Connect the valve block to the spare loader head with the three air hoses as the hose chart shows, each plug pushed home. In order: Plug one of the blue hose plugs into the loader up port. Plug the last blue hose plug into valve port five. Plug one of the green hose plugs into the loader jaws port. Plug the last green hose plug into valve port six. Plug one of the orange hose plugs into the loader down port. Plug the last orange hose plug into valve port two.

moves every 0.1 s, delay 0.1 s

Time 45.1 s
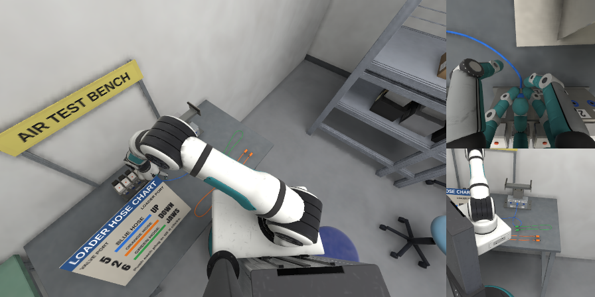C561 R410723330495600505401494509045t500440646i522493647m508507650r512483593l492495648e475583300

R500498500503500503500
R500498500504500504500
R500498500504500505500
R500498500504500505500
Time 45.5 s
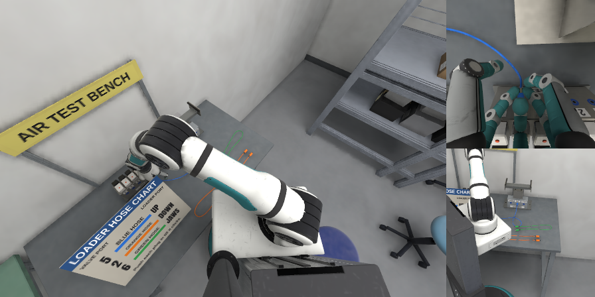C561 R410723331490599509401489508045t500440646i522493647m509506650r512483593l492495648e476581299

R500498500504500505500
R500498500504500504500
R500497500504500504500
hold
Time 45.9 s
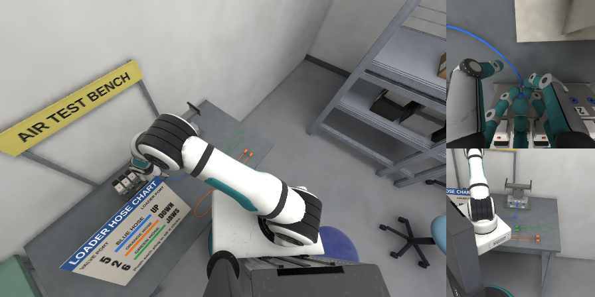C561 R410722331484598514402483508045t500440646i522493647m509506649r512483593l492494648e476579298

R499498500501500502500
hold
hold
R499499501501500501500
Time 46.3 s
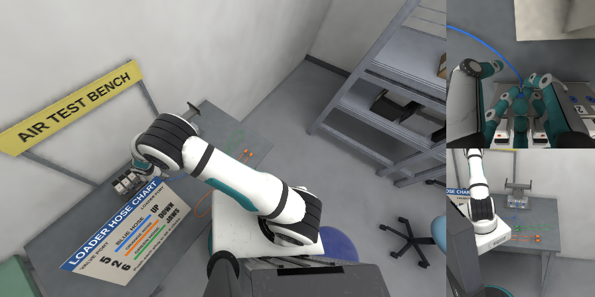C561 R410722331483597515402482508045t500440646i522493647m509506649r512483593l492494648e476579298

R498499502502500502500
R497499502502500503500
R496498502502500504500
R496498503503500504500
